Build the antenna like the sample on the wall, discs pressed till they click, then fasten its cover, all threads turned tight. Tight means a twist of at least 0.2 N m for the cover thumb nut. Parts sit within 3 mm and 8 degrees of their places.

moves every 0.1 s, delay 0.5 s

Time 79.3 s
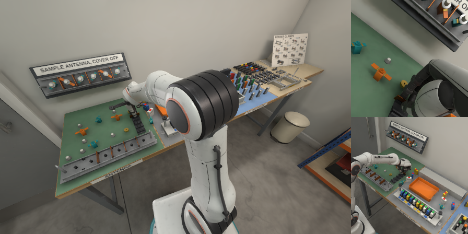C546 R434646401496600508455491589000t521555677i534576679m509577679r486557594l470556585e510538294

R483484461499480501500r499500496
R481497459498478501500r499500496l500501497
R480500456498476501500r500501496l500501497
R479500454498474501500
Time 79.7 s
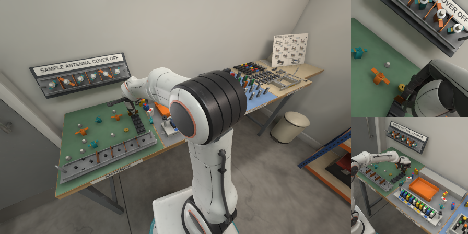C546 R432636397496600508448491585000t521556676i534575678m509576678r486557590l470556581e514537289

R478499452497473502500r500501496l500501497
R476499448496471502500
R474500445497470501500r499501497l500501497
R473500443497469501500
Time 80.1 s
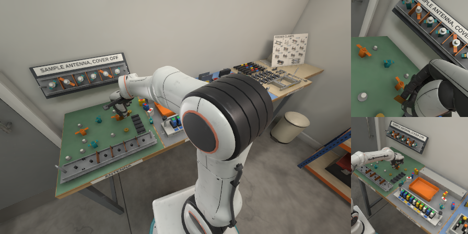C546 R425632382494600506427491567000t521556676i534576678m508576678r486557586l470557577e517535284

R473500443496469501500r500502499l500501499
R473500444496469500500
R474501444496469500500r500502499
R474500445496470500500
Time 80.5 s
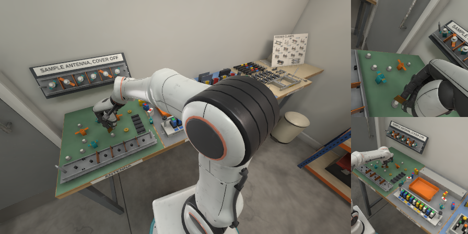C546 R413631357492600500404492526000t521556676i534576678m508576678r486558581l469559573e517535282

R479503454496475500500
R488511472497485500500
R496513488497494501500
R499507496498498501500
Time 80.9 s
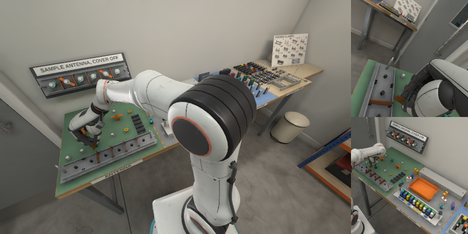C546 R400632332494600494402493480000t521556676i534576678m508576678r486560580l469559572e511537285

R501502499
R501500500499500500500
hold
hold
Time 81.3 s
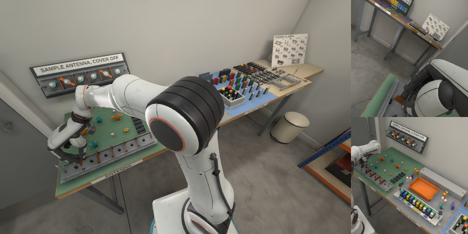C546 R394634319496599490410492456000t521556676i534576678m508576678r486560579l469560572e504539288

R500500499501501498500
R499502498503501496500
R499503498
R501503499501500499500
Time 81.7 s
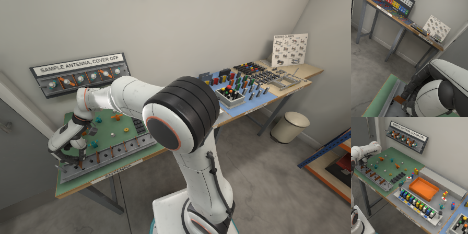C546 R394636318496599489411491455000t521556676i534576678m508576678r486560579l469560572e502539289

R502503500
R501503500
R500502501
R500501501
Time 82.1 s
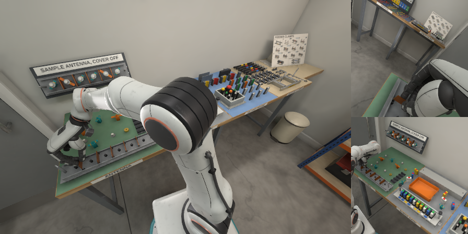C546 R393637318500600491410496456000t521556676i534576678m508576678r486560579l469560572e502539288

R501501500501500501500
R502502499503500501500
R502503498504500502500
R502503498505500502500t500510497m500496499r499501500
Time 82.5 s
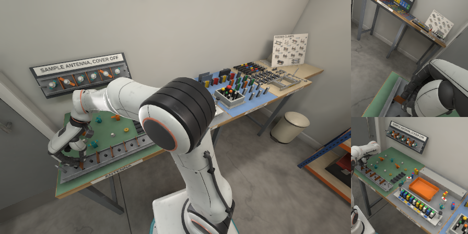C546 R393639318500600491410496456000t521556676i534576678m508576678r486560579l469560572e501540289

R502504498504500502500
R502504498503500502500
hold
hold
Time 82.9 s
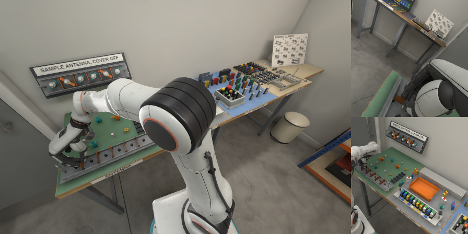C546 R393640318498600495410496456000t521556676i534576678m508576678r486560579l469560572e502539288

hold
Rt500505499i500498500m500498499
Rt500499500i500499500m500499500
Ri500501500m500501500
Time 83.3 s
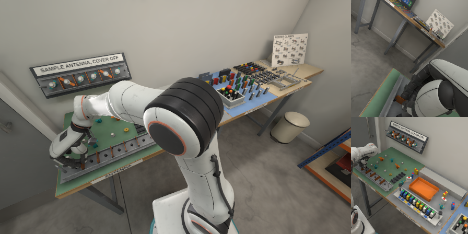C546 R393641318496600499410496456000t520556676i534576678m509576678r485561580l469560572e503538286

Rt500499500i500502500m500502500
Rt500499500i500503500m500503500
Rt500497500i500503500m500503500
Rt500492500i500508500m500509500r500497504l501497503
Rt501488500i500512500m500512500r501496505l500498504
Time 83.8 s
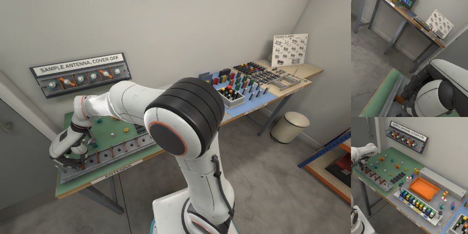C546 R393641318496600499410496456000t520555677i534576678m509576679r485561580l469560572e504538286

Rt501491500r500498508l501497508
Rr500499505l501500505
Rr500500503l501500503
Rt500497500m500500499r500500503l501500502
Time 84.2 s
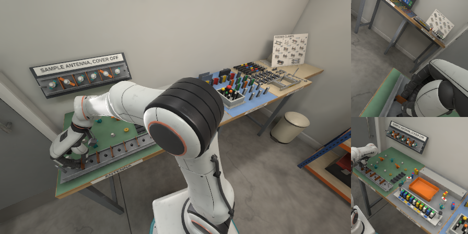C546 R394642318496600499410496456006t520552677i534579678m509580678r485561580l469559573e504538286

R501494499r500500503l500500502
R501485499r500500503l500500502
R499476505500504500500r500500503l500500502
R495471516500512500500t500501500r500500503
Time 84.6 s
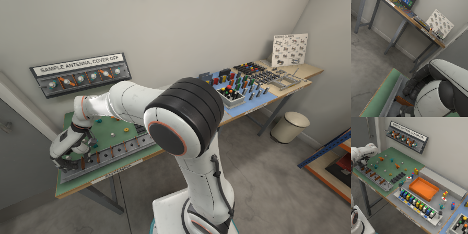C546 R394642318496600499410496456026t521544676i534591678m509591679r486557588l469557580e504538286

R490476527500520500500
R485487536500527500500l501499501
R483497540500531500500
R484500539501531501500
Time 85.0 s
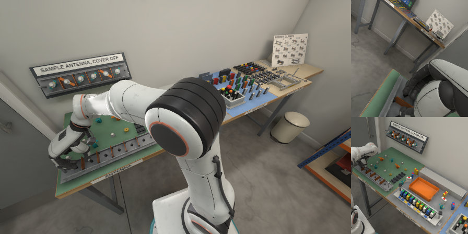C546 R393637318496600499410496456029t521541676i534591678m509591678r486557591l469556582e505538285

R484499537501529501500
R485499535501527501500
R486499534502526501500
R487499532502525500500
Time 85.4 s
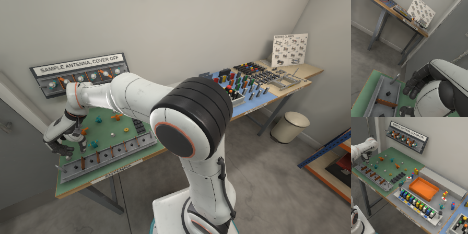C546 R388629331497600499401497489028t521542676i534591678m509591678r486557594l470556584e505538286

R486499532502525500500
R486501532502525500500
R486505534502526500500
R487511532502524500500
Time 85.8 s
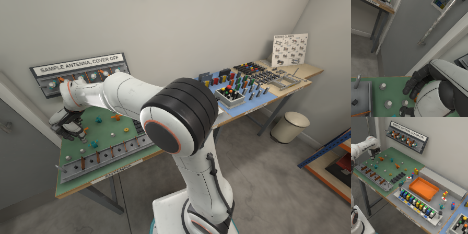C546 R381630347497600499405497532028t521542676i534591678m509591678r486557594l470555584e500540288

R492517519502515500500
R498519505
R501512499
hold
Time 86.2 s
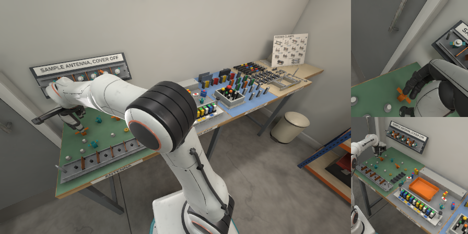C546 R376630360498600500421498562028t521542676i534591678m509591678r486557594l470555584e493543291

hold
hold
Rt502501500i499500500m499499500r500497499l501498499
Rt506500500i498501500m498493497r499500496l500500497
